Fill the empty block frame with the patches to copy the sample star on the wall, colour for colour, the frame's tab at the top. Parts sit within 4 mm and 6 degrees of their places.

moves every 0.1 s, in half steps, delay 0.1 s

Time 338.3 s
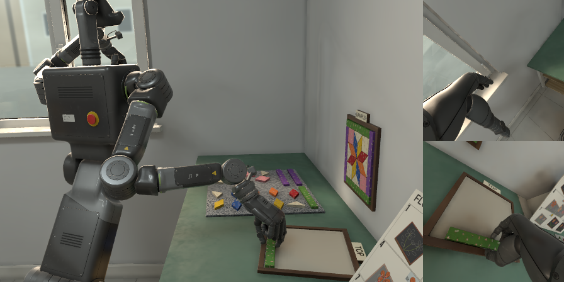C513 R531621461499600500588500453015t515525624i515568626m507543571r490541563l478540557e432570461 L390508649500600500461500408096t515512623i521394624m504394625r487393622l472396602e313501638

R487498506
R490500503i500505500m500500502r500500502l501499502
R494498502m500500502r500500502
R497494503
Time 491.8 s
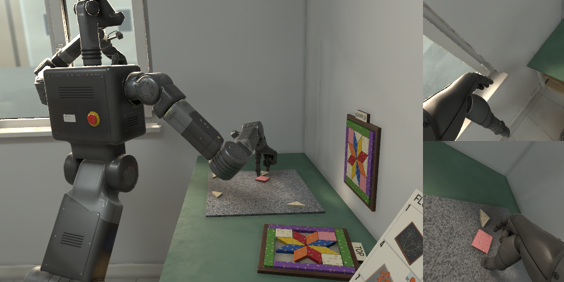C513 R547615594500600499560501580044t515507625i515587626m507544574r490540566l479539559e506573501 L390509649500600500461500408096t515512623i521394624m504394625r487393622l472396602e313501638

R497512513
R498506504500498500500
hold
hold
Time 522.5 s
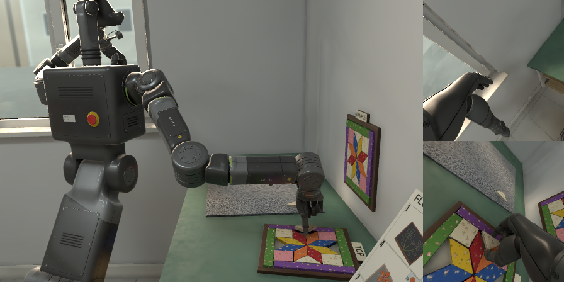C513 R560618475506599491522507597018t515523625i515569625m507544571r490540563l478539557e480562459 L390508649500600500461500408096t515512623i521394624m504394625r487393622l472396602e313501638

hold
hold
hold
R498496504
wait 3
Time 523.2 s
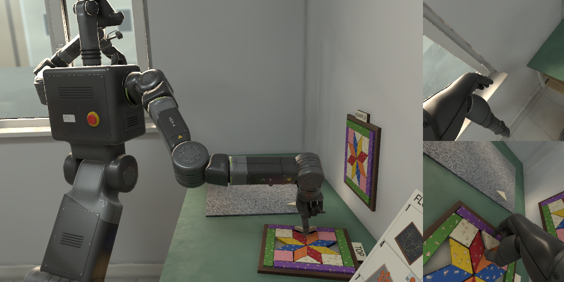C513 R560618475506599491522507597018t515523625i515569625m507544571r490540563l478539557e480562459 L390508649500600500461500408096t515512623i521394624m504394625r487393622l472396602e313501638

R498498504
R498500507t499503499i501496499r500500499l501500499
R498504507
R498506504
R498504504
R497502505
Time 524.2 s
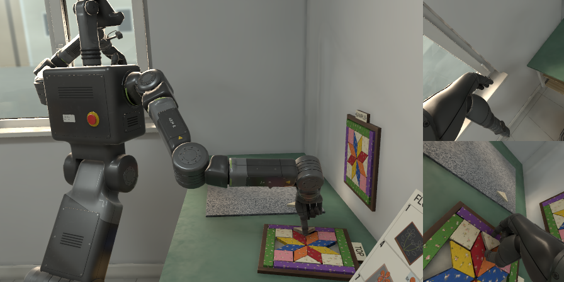C513 R560620476505600494522505597018t514523624i515569625m507544571r490540562l479539556e480563460 L390508649500600500461500408096t515512623i521394624m504394625r487393622l472396602e313501638

hold
R501498502504500502500t501504500i500497500
hold
hold
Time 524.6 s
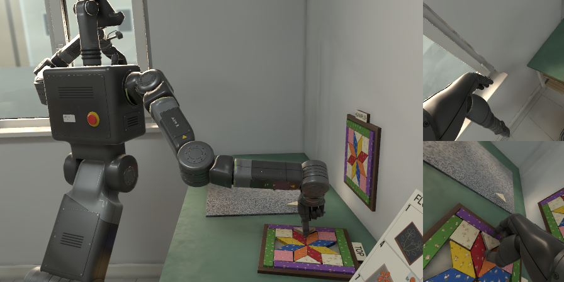C513 R560620476500600500521500598018t514523624i515569625m507544571r490540562l479539556e483562462 L390508649500600500461500408096t515512623i521394624m504394625r487393622l472396602e313501638

hold
R498498501498504501500
R498498501500508503500
R498498501500508503500
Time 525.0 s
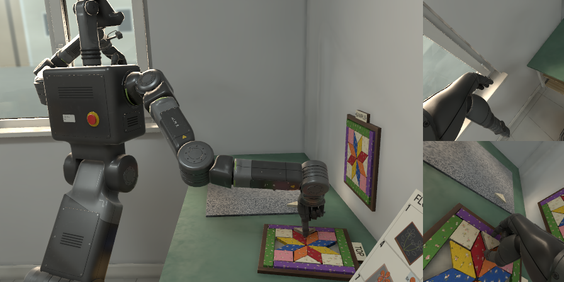C513 R560620476500600500522500598018t515523625i515569626m507544571r490540562l479539556e483562462 L390508649500600500461500408096t515512623i521394624m504394625r487393622l472396602e313501638

hold
hold
Rt501502499i500497499
Rt500501500i500499500
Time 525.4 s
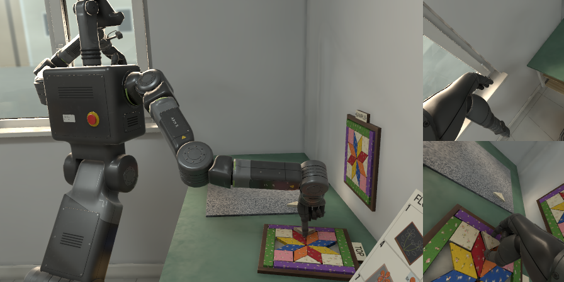C513 R560620476499600500526500597018t515523625i515569626m507544571r490540562l479539556e483562462 L390508649500600500461500408096t515512623i521394624m504394625r487393622l472396602e313501638

R498500501t500499500i500501500
R498498501t500499500i500502500
R498494501t500498500i500503500
R500486503t500498500i500503500
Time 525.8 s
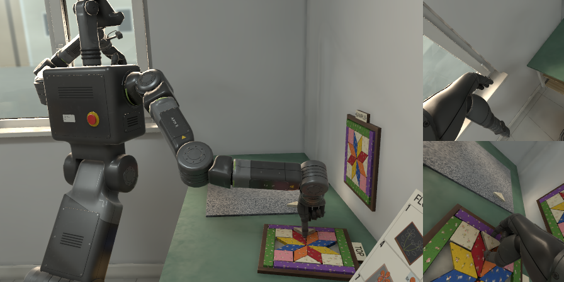C513 R560620475499600500526500597020t515522625i515570626m507544571r490540562l479539556e483562462 L390508649500600500461500408096t515512623i521394624m504394625r487393622l472396602e313501638

R498470510t500495500i500506500m500500501r500500501l500500501
R495454525500498500500t500491500i500510500m500500502r500500502l500500502
R483448561500494500500t500486500i500514500m500500503
R475450598500488500500i500511500r500500502l500500502
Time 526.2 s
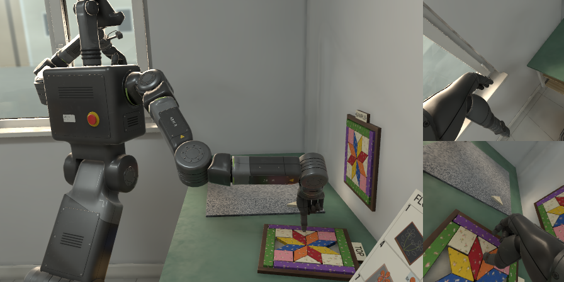C513 R559614478499600500525500597031t515515625i515579626m507544572r490540564l478539558e482562460 L390508649500600500461500408096t515512623i521394624m504394625r487393622l472396602e313501638

R467462623500486500500r500500502
R463472631500486500500
R458480632500486500500
R456486629500486500500e502512512
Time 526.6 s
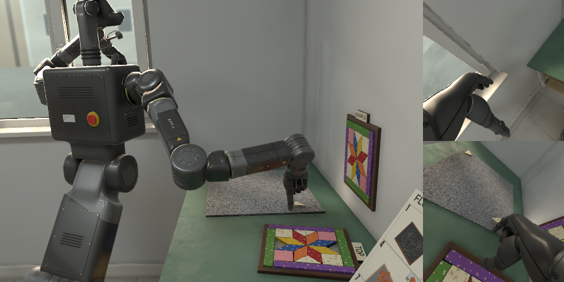C513 R552607504499600499515501599045t515506625i515587626m507544574r490540566l478539559e478565461 L390508649500600500461500408096t515512623i521394624m504394625r487393622l472396602e313501638

R454488630503486500500
R455490628503486500500
R450494629503484500500
R450496629500484500500
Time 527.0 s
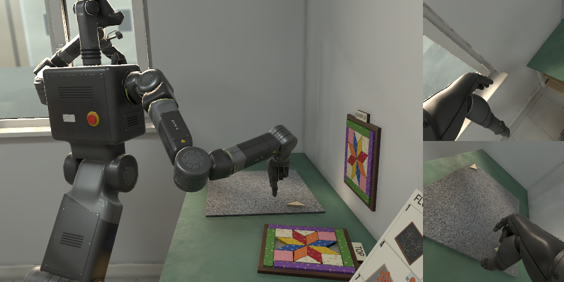C513 R544606526499600500507501600045t515506625i515587626m507544574r490540566l478539559e480566463 L390508649500600500461500408096t515512623i521394624m504394625r487393622l472396602e313501638

R448496628500486500500
R446496627502486499500
R442500625502486499500
R441502623502486499500
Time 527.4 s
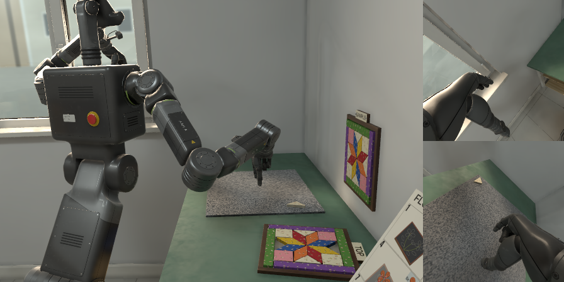C513 R532606553500600499495501600045t515506625i515587626m507544574r490540566l478539559e488570472 L390508649500600500461500408096t515512623i521394624m504394625r487393622l472396602e313501638

R440502622500486500500
R437504622501486502500
R436506620503486500500
R434508619503486500500e530528584
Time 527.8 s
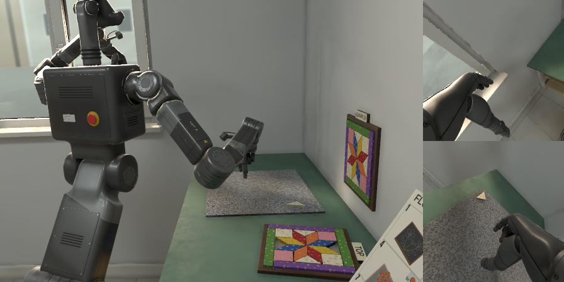C513 R522607574499600499487501599045t515506625i515587626m507544574r490540566l478539559e495572481 L390508649500600500461500408096t515512623i521394624m504394625r487393622l472396602e313501638

R433510620502486499500e522532596
R431512618500486500500e511536602
R432516615502486499500
R431520611503488500500
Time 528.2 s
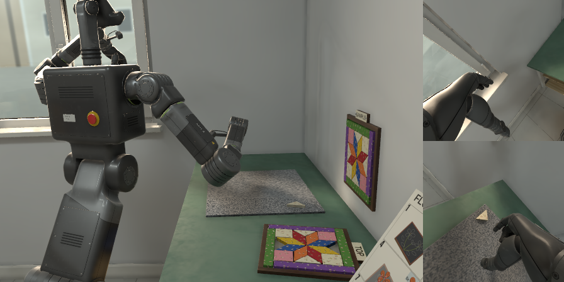C513 R509609596500600499477501597045t515506625i515587626m507544574r490540566l478539559e500577498 L390508649500600500461500408096t515512623i521394624m504394625r487393622l472396602e313501638

R438522595503490500500
R450522575501492502500
R465522552500494500500
R475520536500494500500
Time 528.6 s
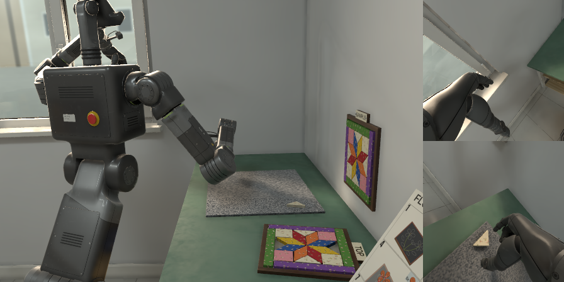C513 R497614615500600499471501596045t515506625i515587626m507544574r490540566l478539559e497583519 L390509649500600500461500408096t515512623i521394624m504394625r487393622l472396602e313501638

R487518519
R495514509
hold
hold
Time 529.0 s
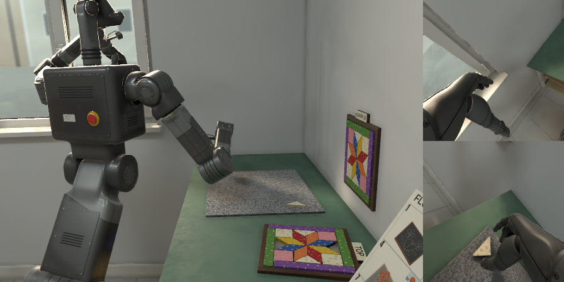C513 R495617618500600499469501595045t515506625i515587626m507544574r490540566l478539559e496584521 L390509649500600500461500408096t515512623i521394624m504394625r487393622l472396602e313501638

R499498498
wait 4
R502500496
hold
hold
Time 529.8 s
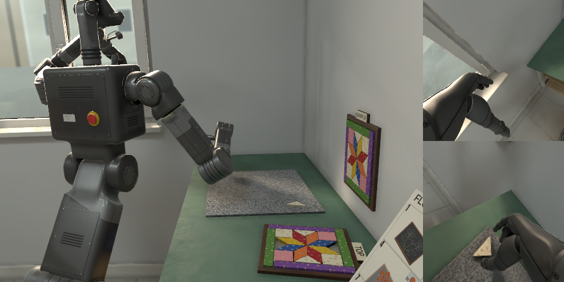C513 R495617618500600499469501595045t515506625i515587626m507544574r490540566l478539559e496584521 L390509649500600500461500408096t515512623i521394624m504394625r487393622l472396602e313501638

R499498498
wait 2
R500508500502500499500t500503500i500496500
R500516500
R500522500i500496500
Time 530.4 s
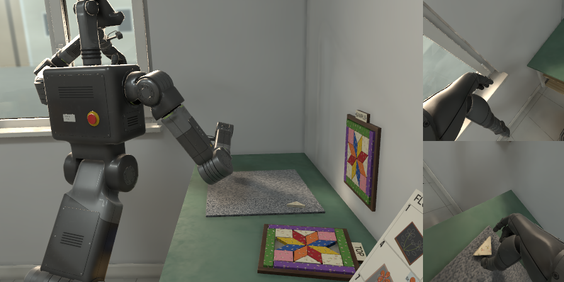C513 R495618618500600500469500595043t515507625i515586626m507544574r490540566l478539559e496584521 L390509649500600500461500408096t515512623i521394624m504394625r487393622l472396602e313501638

R500520500t500502500i500496500
R500514500t500503500i500496500
Ri500496500
Rt500503500i500495500
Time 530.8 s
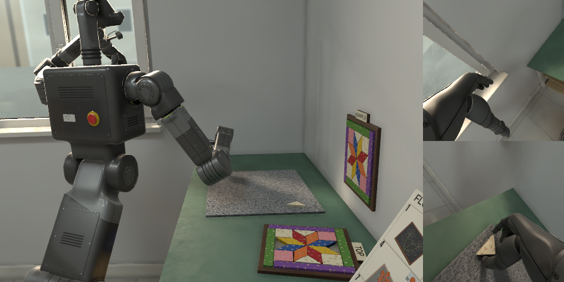C513 R495622618500600500469500595036t515510625i515580626m507544574r490540566l478539559e495585520 L390509649500600500461500408096t515512623i521394624m504394625r487393622l472396602e313501638

Rt500503500i500495500
Rt500503500i500495500
R500498500501498502500t500504500i500494500
Rt500502499i500496499
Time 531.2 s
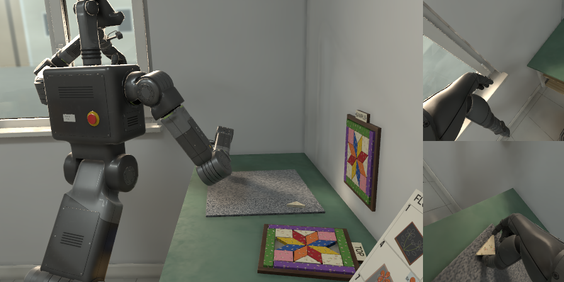C513 R495622618500600500469500595033t515512625i515576626m507544574r490540566l478539559e495585520 L390509649500600500461500408096t515512623i521394624m504394625r487393622l472396602e313501638

R502498499500500500500i500497499m500500498r500500498l501500499
Rl501500498
R499496498t501503500m500500497r500500497
R499490498
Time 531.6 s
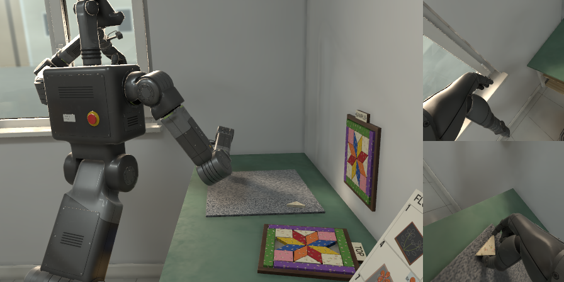C513 R495622618500600500469500595033t515511624i515575625m507544572r490540564l479539558e495585520 L390509649500600500461500408096t515512623i521394624m504394625r487393622l472396602e313501638

R501482494
R506470479
R511464457e511492463
R524466418500502503500e512484423
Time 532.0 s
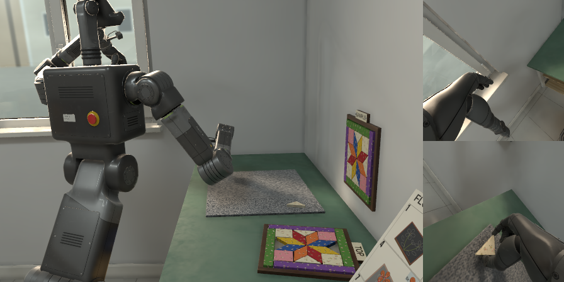C513 R496618615500600500469500595033t515512624i515575625m507544571r490540563l479539557e496584519 L390509649500600500461500408096t515512623i521394624m504394625r487393622l472396602e313501638

R533470382501504504500e511474387
R538476363499506506500e506460366
R538482357499506506500e494454363
R540486359499506506500t499502500i501498500l500500499e480450369
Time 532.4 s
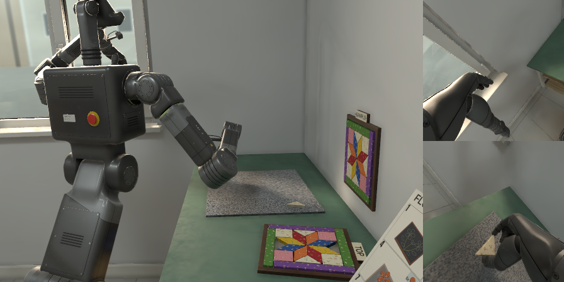C513 R502613593498600501472499596033t515512624i515575625m507544571r490540563l479539557e498580500 L390508649500600500461500408096t515512623i521394624m504394625r487393622l472396602e313501638

R540490359e465452376
R540492359498504504500e453456389
R540494359498506504500t499504500i500497500
R540494359498506504500
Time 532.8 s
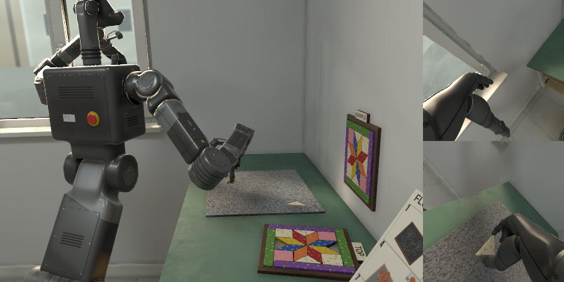C513 R510611566495600501475497597033t514512624i515575625m507544571r490540563l479539556e491571476 L390508649500600500461500408096t515512623i521394624m504394625r487393622l472396602e313501638

R541496358498506504500
R541498358498504504500
R542500359499506506500
R542500359e445486468
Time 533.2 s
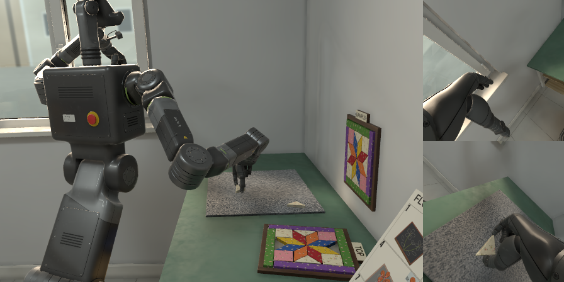C513 R518610536492600502479496598032t514512624i515575626m507544571r490540563l479539556e476562458 L390508649500600500461500408096t515512623i521394624m504394625r487393622l472396602e313501638

R540502359499506506500t501503500e450502484
R540504359498506504500e461510493
R540506359499506506500e476510499
R540508359499506506500e495498497
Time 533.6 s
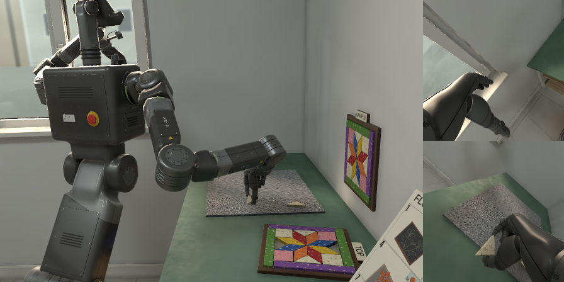C513 R526610508490599503483495598032t515512624i515575626m507544571r490540563l479539556e468563456 L390508649500600500461500408096t515512623i521394624m504394625r487393622l472396602e313501638

R540510359
R538512360498504504500
R538516363498506504500
R533518382
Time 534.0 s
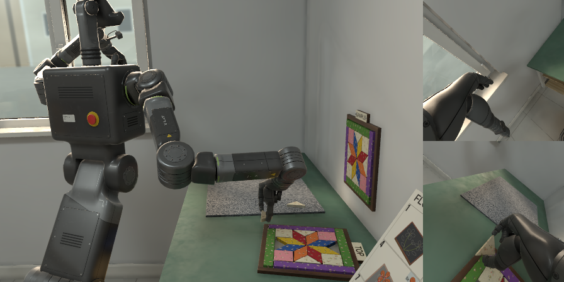C513 R533612485487599504485494599032t515512624i515575626m507544571r490540563l479539556e470560455 L390508649500600500461500408096t515512623i521394624m504394625r487393622l472396602e313501638

R525520404498504504500
R517520432
R510520453498502501500
R507516474
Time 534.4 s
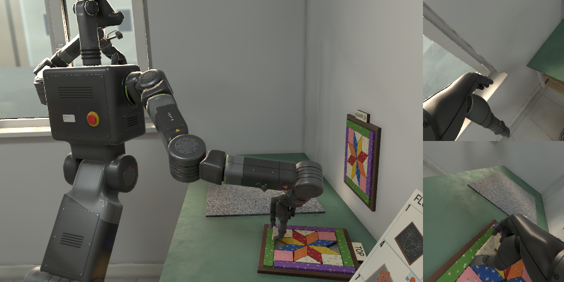C513 R538616466485599504488494599032t515512624i515575626m507544571r490540563l479539556e479556455 L390508649500600500461500408096t515512623i521394624m504394625r487393622l472396602e313501638

R503514487
hold
hold
hold
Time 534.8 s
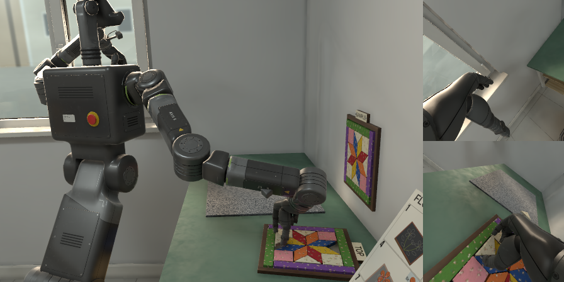C513 R539618464485599504488494599032t515512624i515575626m507544571r490540563l479539556e481556456 L390508649500600500461500408096t515512623i521394624m504394625r487393622l472396602e313501638

R498498501
hold
R498498504
R499500508498500501500
R499502508
R499506506
R500506503
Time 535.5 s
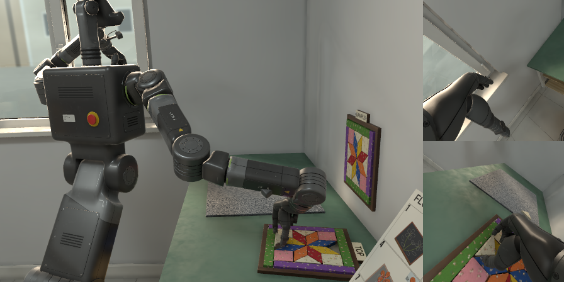C513 R538619465485599503488495599032t515512624i515575626m507544571r490540563l479539556e481556456 L390508649500600500461500408096t515512623i521394624m504394625r487393622l472396602e313501638

R501504502
R501500502500500497500
R498500504498500491500
R495500504496500483500
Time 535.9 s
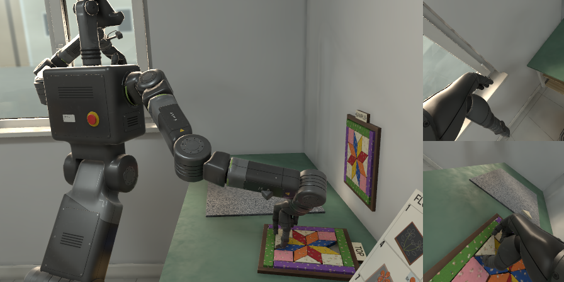C513 R539620465485599503488495599032t515512624i515575626m507544571r490540563l479539556e481557457 L390508649500600500461500408096t515512623i521394624m504394625r487393622l472396602e313501638

R493500504494500477500
R493500504496500480500
R494498502498500488500
hold
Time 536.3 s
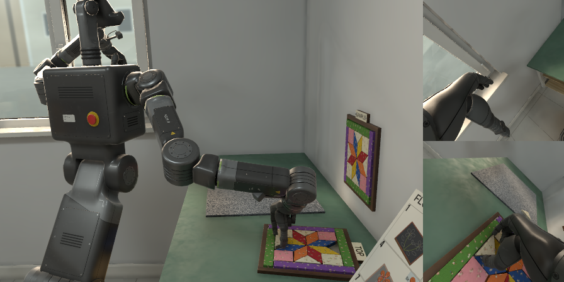C513 R538620465498600500488499599032t515512624i515575625m507544571r490540563l479539556e473558454 L390508649500600500461500408096t515512623i521394624m504394625r487393622l472396602e313501638

hold
hold
hold
R500498503
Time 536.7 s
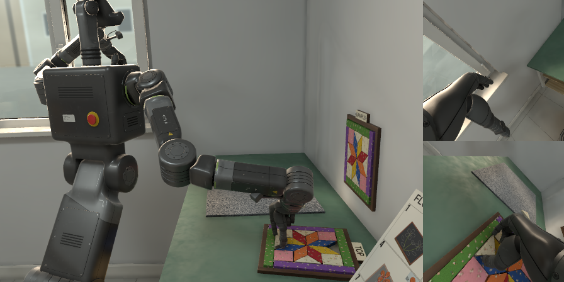C513 R538620465499600500488499599032t515512624i515575626m507544571r490540563l479539556e472559454 L390508649500600500461500408096t515512623i521394624m504394625r487393622l472396602e313501638

R499498506
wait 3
Rt500502500
R500500503t500501500i500499500
Rt500499500i500501500
Rt500499500i500502500
R500494503t500498500i500503500
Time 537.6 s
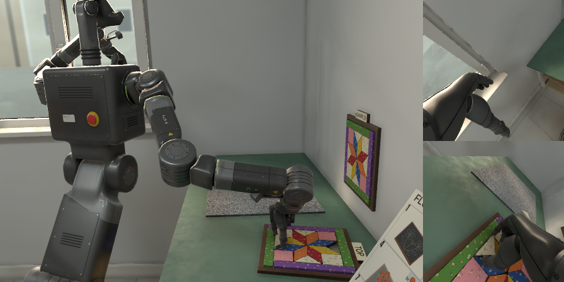C513 R538620466499600501488499599033t515511624i515575625m507544571r490540563l479539556e472559454 L390508649500600500461500408096t515512623i521394624m504394625r487393622l472396602e313501638

R500486503t500497500i500504500
R504468505499504498500t500494500i500508500m500500501r500500501l500500501
R513452510499512498500t500494500i500510500m500500502r500500502l500500502
R533442522499532496500t500497500m500500503e493508504
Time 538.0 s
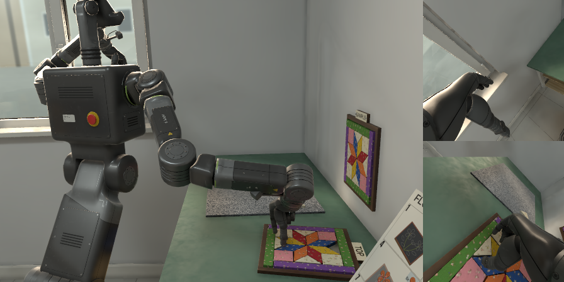C513 R539618466499600500489500599039t515508624i515580625m507544571r490540563l478539556e472558454 L390508649500600500461500408096t515512623i521394624m504394625r487393622l472396602e313501638

R555442532499550493500r500500502l500500502e495522512
R566450539498562491500t500501500
R570458541498564491500r500500501l501500501
R565464542497564490500m499500501
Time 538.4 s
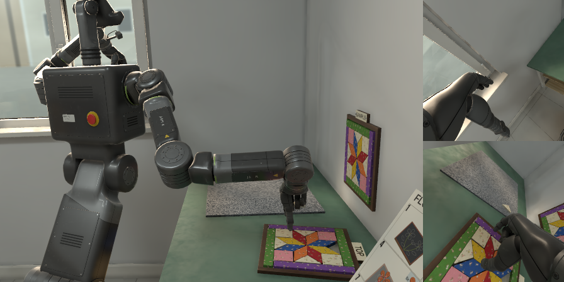C513 R548608471503600499517500599046t515505624i515588625m507544573r490540565l478539559e470561455 L390508649500600500461500408096t515512623i521394624m504394625r487393622l472396602e313501638

R564468543497564490500
R561474546495564491500
R558478548495564491500
R553480552494562492500
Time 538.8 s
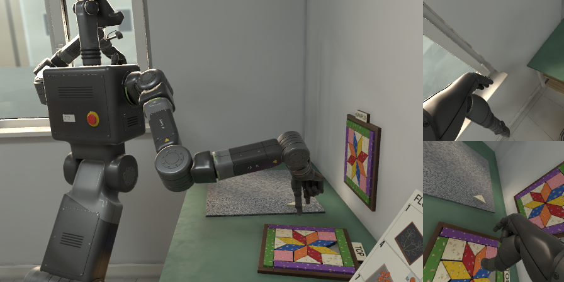C513 R561602478507600494557501582045t515506624i515588625m506544574r490540566l479539559e470564457 L390508649500600500461500408096t515512623i521394624m504394625r487393622l472396602e313501638

R549482553492562494500
R544486557492564494500
R537490558492564494500
R529494561492564496500
